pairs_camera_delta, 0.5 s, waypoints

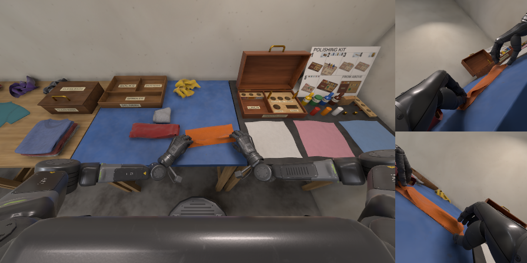R 185 48 695, -24 -13 96, -24 -95 -19, 31, tips 15 24 124, 21 70 126, 4 70 125, -13 70 122, -27 72 109. L -36 55 696, 49 -20 85, -35 85 40, 0, tips 14 -40 125, 20 -48 125, 5 -49 127, -13 -47 121, -27 -49 110. Base. Head 0 54. Camera 624, 0 -58 -82

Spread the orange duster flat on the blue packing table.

R: position x=+0 y=-3 z=+2 rotation rx=-7.0 ry=+2.2 rz=-1.6 grip=+10 thumb thumb_x=+0 thumb_y=-6 thumb_z=+0 index index_x=+0 index_y=+4 index_z=+0 middle middle_x=+0 middle_y=+3 middle_z=+0 ring ring_x=+0 ring_y=+4 ring_z=+0 little little_x=+0 little_y=+3 little_z=+0 | L: position x=+1 y=+0 z=+1 rotation rx=+0.1 ry=-0.3 rz=-0.3 thumb thumb_x=+3 thumb_y=-23 thumb_z=-9 index index_x=+0 index_y=+13 index_z=-5 middle middle_x=+0 middle_y=+9 middle_z=-4 little little_x=+0 little_y=+0 little_z=+0 | base forward=+0 left=+0 turn_left=+0.0
